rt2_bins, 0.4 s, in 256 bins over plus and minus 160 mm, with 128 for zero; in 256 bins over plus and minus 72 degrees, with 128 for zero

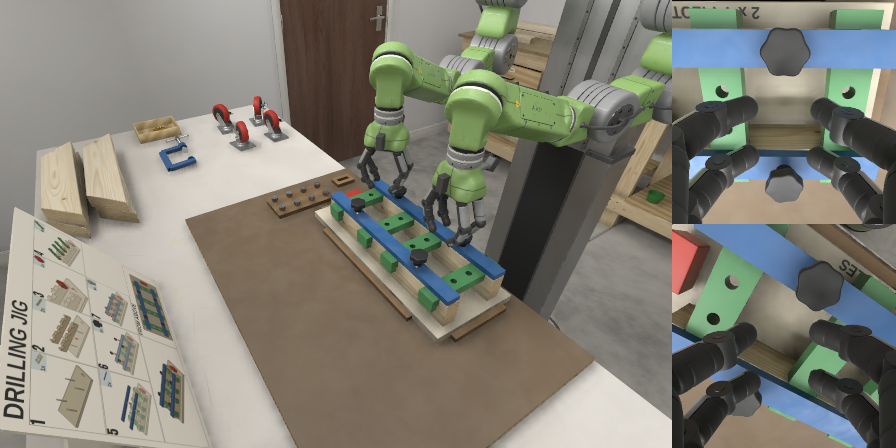R 513 -72 1019, 0 1 -100, -55 83 1, 32, tips 18 -24 146, 18 24 147, -18 24 146, -18 -25 146. L 514 137 1018, -1 0 -100, 2 100 0, 32, tips 18 24 147, 18 -24 147, -18 -25 147, -18 24 147. Base. Camera 997 521 1481, -40 -68 -61, -85 52 -1

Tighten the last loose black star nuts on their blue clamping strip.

0 143 128 129 128 128 211 190 128 128 128 128 128 128 128 128 128 128 128 128 144 129 129 128 128 214 189 128 128 128 128 128 128 128 128 128 128 128 128 128 128 128
